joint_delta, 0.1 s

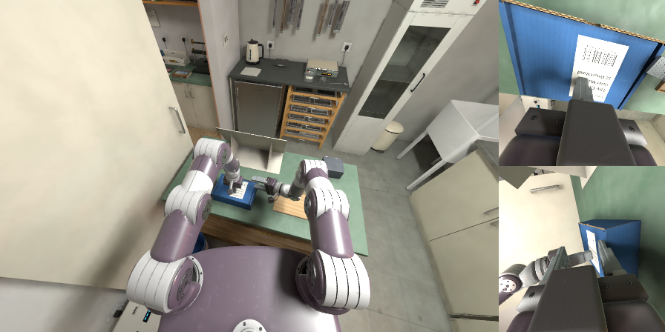R joints 5 84 14 74 -70 -72 96, 540 -33 985, 44 86 -26, -10 -24 -96, 60. L joints -13 76 -7 85 0 25 -3, 510 81 952, 0 0 -100, -27 -96 0, 0. Torso joints 925. Base. Head 0 52. Camera 18 1 1794, 62 0 -79, 0 -100 0

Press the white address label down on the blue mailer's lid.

R556416530591478499468499 L501482503519501495498500 B500500500
